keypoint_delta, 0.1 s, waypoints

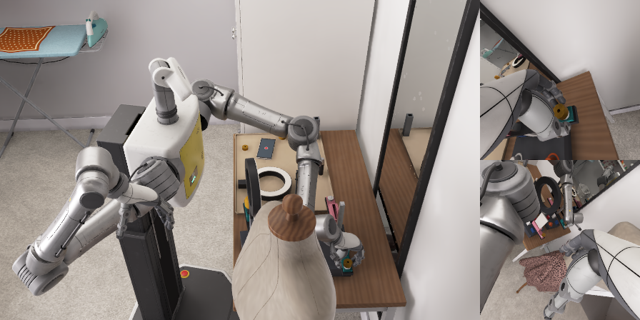R -280 945 844, -8 97 -21, 88 17 45, 104, tips 9 -10 133, 25 112 135, 7 113 135, -11 113 131. L 309 1362 1030, -3 100 0, -94 -3 -33, 36, tips 14 -25 134, 26 -76 135, 6 -78 135, -11 -44 71. Base. Camera 1515, -2 65 76, 100 4 0

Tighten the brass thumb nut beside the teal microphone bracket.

R501500500499499501499500501t500500500i500500500m500500500r500500500 L498500498508502489494500516t500500500i500501500m500501500r500500500 B500500500
